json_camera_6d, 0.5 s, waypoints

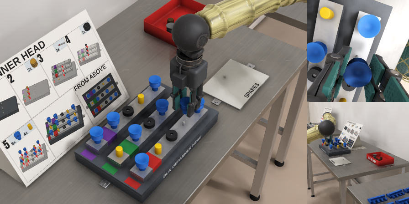R 88 3 1257, 1 71 71, 80 42 -43, 32. Base. Camera 1871, 0 -71 -70
{"arm": {"position": [0.088, 0.003, 1.257], "rotation": [0.598, -0.573, 0.561, 0.802, 0.417, -0.428], "gripper": 0.032}, "base": [0.000, 0.000, 0.000]}

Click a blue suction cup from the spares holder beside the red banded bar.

{"arm": {"position": [0.085, 0.025, 1.270], "rotation": [0.598, -0.565, 0.569, 0.801, 0.420, -0.426], "gripper": 0.021}, "base": [0.000, 0.000, 0.000]}
